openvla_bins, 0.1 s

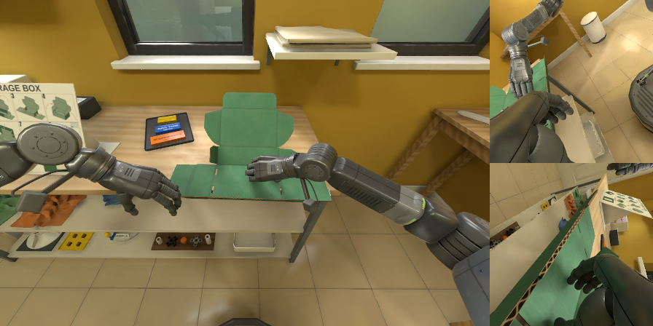R 62 49 609, -4 18 98, -100 1 -4, 51, tips 15 14 124, 21 80 125, 4 80 125, -12 80 122, -28 82 109. L -218 114 435, 0 72 69, -100 4 -4, 79, tips 15 1 125, 21 -94 125, 4 -94 125, -12 -95 122, -27 -96 107. Base. Head 0 35. Camera 1276, 0 -72 -69

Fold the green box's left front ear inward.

128 128 128 128 128 128 134 128 128 128 128 128 128 128 128 128 128 128 128 128 128 128 128 136 138 128 128 128 211 128 128 128 128 128 128 128 128 128 128 128 128 128 128 128 128 128 128 128 128
